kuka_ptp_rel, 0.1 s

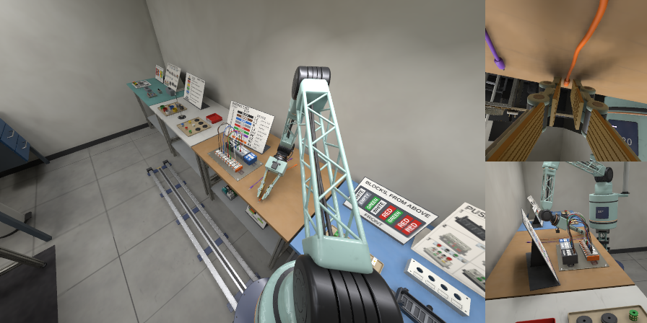R joints 27 69 97 23 72 6, 549 -124 26, -52 69 -50, -80 -60 0, 18. Torso joints 228. Base. Head -20 44. Camera 57 182 861, 67 -25 -70, -34 -94 0

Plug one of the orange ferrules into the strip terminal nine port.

PTP_REL {A1 0.10, A2 0.06, A3 0.03, A4 0.13, A5 0.01, A6 -0.01}
GRIP(9.5)
